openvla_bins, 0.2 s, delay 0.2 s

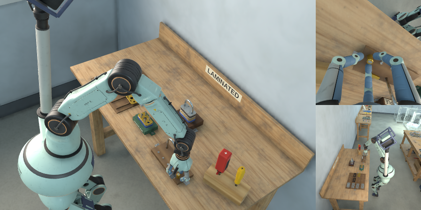R 94 311 1497, -5 70 72, -54 -62 57, 27, tips 0 -22 146, 19 11 147, -18 11 147. Base. Camera 1317, 5 -70 -71

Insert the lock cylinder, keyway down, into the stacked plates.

128 128 128 128 128 128 33 128 130 129 126 127 128 129 127 128 128 128 128
